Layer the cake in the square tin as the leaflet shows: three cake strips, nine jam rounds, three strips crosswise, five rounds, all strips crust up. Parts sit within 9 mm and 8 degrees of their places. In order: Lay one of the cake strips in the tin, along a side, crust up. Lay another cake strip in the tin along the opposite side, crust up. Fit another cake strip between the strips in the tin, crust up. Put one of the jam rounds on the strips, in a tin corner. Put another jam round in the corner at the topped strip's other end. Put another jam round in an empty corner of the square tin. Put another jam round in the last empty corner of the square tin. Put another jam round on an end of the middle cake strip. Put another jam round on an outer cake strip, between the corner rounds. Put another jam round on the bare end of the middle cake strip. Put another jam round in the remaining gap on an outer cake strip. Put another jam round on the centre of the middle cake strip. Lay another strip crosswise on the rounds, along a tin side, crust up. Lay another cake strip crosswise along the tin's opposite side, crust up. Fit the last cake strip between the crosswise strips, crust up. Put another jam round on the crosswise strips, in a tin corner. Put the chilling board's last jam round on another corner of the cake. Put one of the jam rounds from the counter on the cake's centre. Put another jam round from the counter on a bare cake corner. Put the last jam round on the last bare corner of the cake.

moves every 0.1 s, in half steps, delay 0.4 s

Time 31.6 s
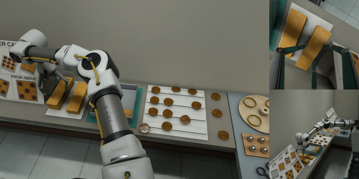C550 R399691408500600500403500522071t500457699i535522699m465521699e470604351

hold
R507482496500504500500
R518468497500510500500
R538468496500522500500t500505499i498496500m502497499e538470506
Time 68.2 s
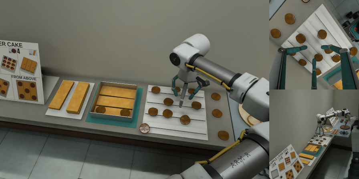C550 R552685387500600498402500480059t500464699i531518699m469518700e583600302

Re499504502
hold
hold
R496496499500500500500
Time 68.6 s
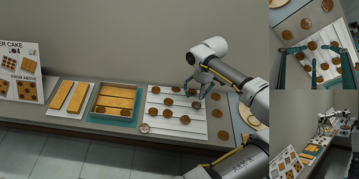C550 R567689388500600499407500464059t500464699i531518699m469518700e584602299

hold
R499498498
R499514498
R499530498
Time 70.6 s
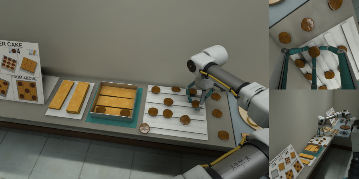C550 R569698389500600499407500464044t500472700i525514700m476514700e584605300

R499496498
hold
hold
hold
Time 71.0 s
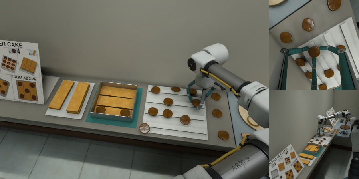C550 R569696389500600500407500464043t500472699i525514699m476513699e584605300

R487478501
R472460503501498498500
R439448510502494499500e488478520
R409452514503490497500
R387460519503490497500
R378470521502488494500m505499499
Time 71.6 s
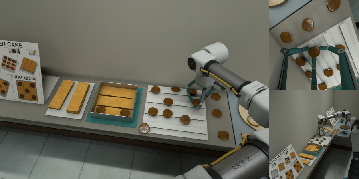C550 R569694389500600499407500464042t500472699i525514699m476513699e584605300

R376478522501488496500e464482555
R374486519503488497500e459482559
R374490519503490497500
R374494520503490497500
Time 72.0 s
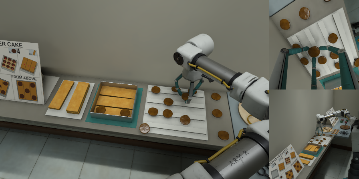C550 R553687393502600501409503459042t500472699i525514699m477513699e582601304

R374498520503490497500
R374500520503488497500e438494568
R374498520503488497500e432488566
R374496520503488497500
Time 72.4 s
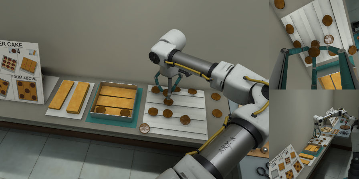C550 R531684397505600503412506453042t500473699i525514699m477513699e574597315

R374496520503490497500
R379502519503490497500
R408528516503492497500
R444552514e455526535
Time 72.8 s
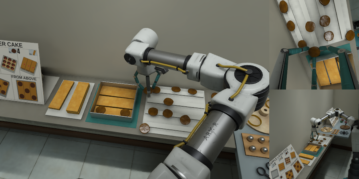C550 R511685400507600504415509447042t500473699i525514699m477513699e563596327

R479558509m503497499
R495544505500498500500t500502500i497499500m502498500
R499522502t500501500i499500500m501500500
Rt500499500i501500500m500501500
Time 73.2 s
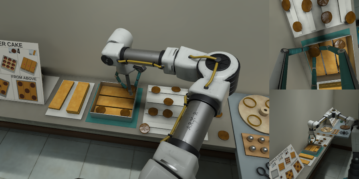C550 R489687405510599507419512442042t500473699i525514699m477513699e549596338

Ri501500500m499501500
R499498498t500498500i502501500m498501500
hold
hold
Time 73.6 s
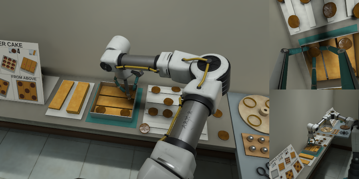C550 R488695406510599506420512441043t500472699i525515699m477513699e546600341

Rt500499500m498501500
hold
Rt500499500
Rt500499500
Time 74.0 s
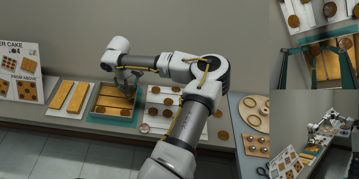C550 R488695406510599506420512441047t500471699i527515699m475515699e546600341

hold
R497494497
R495476495
R494454492t500497500i503502500m497502500
R504442486500494500500t500496500m496502500
R518444478498486499500
R542462468496476501500e544482467
R559480458493468502500e557492458
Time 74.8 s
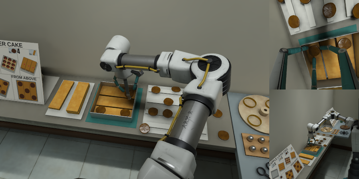C550 R488693406510599507420512441050t500469699i527516699m473516699e547599340

R571494453493462502500e568502448
R573498452493460502500e569508444
R573500452493460502500e566506441
R571498451493460502500
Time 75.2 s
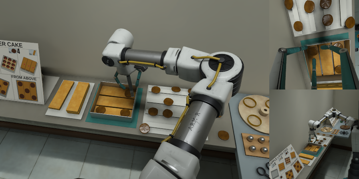C550 R492685401509599506426511433057t500465699i530517699m470517699e551595337

R571498451493460504500
R571498451493460504500
R573498452495460505500
R573500452495460503500
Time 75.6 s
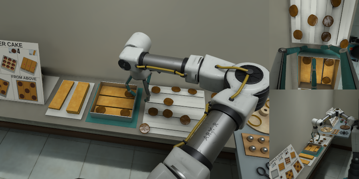C550 R506685393506600504445507417057t500465699i530517699m470517699e563595327

R571506451495464503500
R569514453495470503500e540514436
R559522458498480501500
R546522467
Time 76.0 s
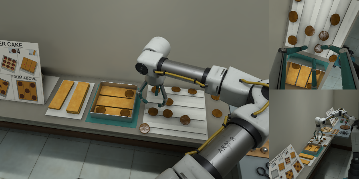C550 R519685384502600502467502405057t500465699i530517699m470517699e574597315

R527516478
hold
hold
hold
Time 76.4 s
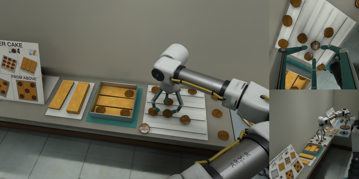C550 R531688376500600500484500401057t500465699i530517699m470517699e582600303

R499514502
R503532505
R502542507
R501538504
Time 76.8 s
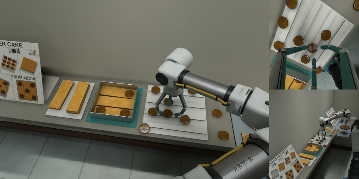C550 R534690375500600500485500401057t500465699i530517699m470517699e584602299

R499526502
R499516498t500502500i498499500m502499500
R499506498t500503500i496498500m504498500
Rt500504499i495497499m506497499
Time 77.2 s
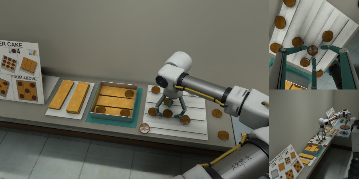C550 R534695376500600499485499401057t500465699i530517699m470517699e584603301

R497498495t500503500i497499500m503498500
R495498495t500503500i497498500m503498499
R497496495t500503500i496498500m504497499
Rt500504499i496497499m505497499
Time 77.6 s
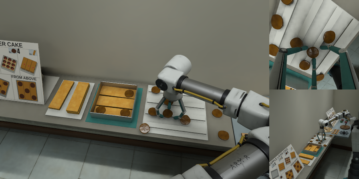C550 R535699376500600500485500401051t500467699i527516699m472516699e584605301

R499494498i497498499
R499492498t500504500
R498486499
R498482499i497498500
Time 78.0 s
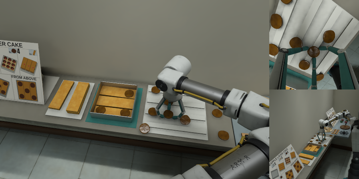C550 R534699375500600500485500401044t500470699i523514699m475514699e584605301

Rm504497499
hold
hold
hold
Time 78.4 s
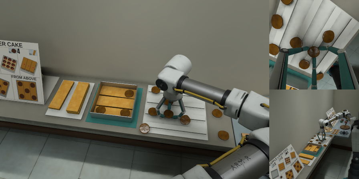C550 R535697375500600500485500401043t500471699i523513699m476514699e584605301

R489478501500496500500
R477462508500492500500
R449450521502484501500e481476532
R420454534503476503500e470472550
R401460543503470503500
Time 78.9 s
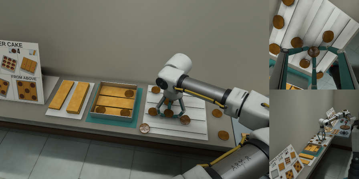C550 R535696375500600500485500401042t500472699i523513699m476514699e584605300

R392466547503466503500
R388476546506466502500
R387484548506466502500e441488573
R388492546506466502500
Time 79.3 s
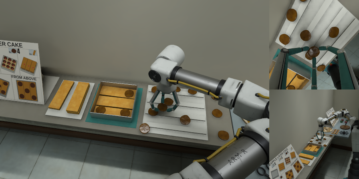C550 R525689380499600501496501400042t500472699i523513699m477514699e581601305

R387494548506466502500
R387498548507468504500
R387498548507468504500e429506563
R390498547508468502500e423504562
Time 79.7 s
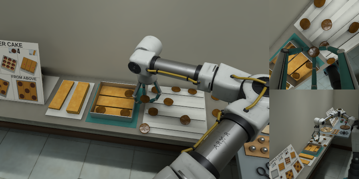C550 R505685389498600503517503401042t500472699i523513699m477514699e571598319

R388498546506466500500e420500557
R387498548508466500500e417504554
R392504547508468502500
R415526537506476502500i496499499m503498500
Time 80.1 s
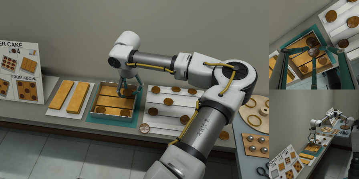C550 R485685398495600506537507407042t500472699i523513699m477514699e558598332

R443550526504486501500
R471556515
R487544509502498501500t500502499i498498499m502499499
R495524503t500501500i499499500m501500500
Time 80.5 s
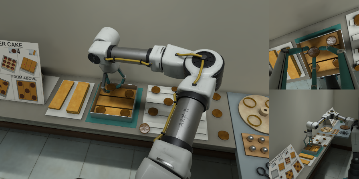C550 R465685407494599508555510417042t500472699i523513699m477514699e542598343

Rt500499500i501500500m499500500
Rt500498500i501501500m499501500
Rt500498500i502501500m498501500
Rt500498500i502501500
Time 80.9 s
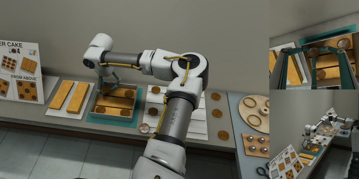C550 R460695410493599509558511420042t500472699i523514699m476514699e535604347

Ri503501500
Rm499501500
hold
hold
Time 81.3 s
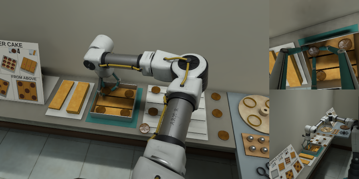C550 R460695410493599509558512420046t500470699i524515699m475515699e535605347

R502476494m499500500
R508454492t500497500i503502500m497501500e510474492
R527440487500508500500t500495500i504502500m496502500
R548442482498516499500
R581462479494526498500
R602480476492534500500e572488457
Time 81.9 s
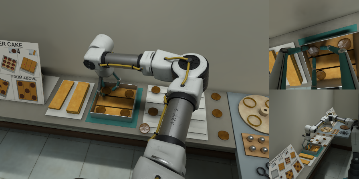C550 R460694410493599509558511420050t500469699i527516699m473516699e535604347

R615494473492538500500e575496454
R618498472492540498500e574496450
R618498472492540498500e570500449
R617498474492540498500e566502448
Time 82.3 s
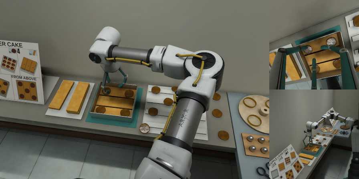C550 R471685407494599508549510414058t500464699i530517699m470518699e542599343

R618498472492540498500e562502447
R618498472493540496500e558504446
R617498474495538496500e555502444
R615500473495538496500e550502445
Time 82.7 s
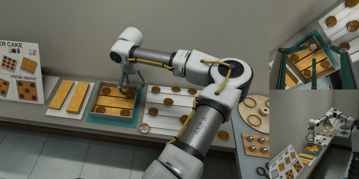C550 R492685403496600505526506404058t500464699i530517699m470518699e556598334

R615508473495536496500
R609516474495530495500
R589522479497520497500
R562522484
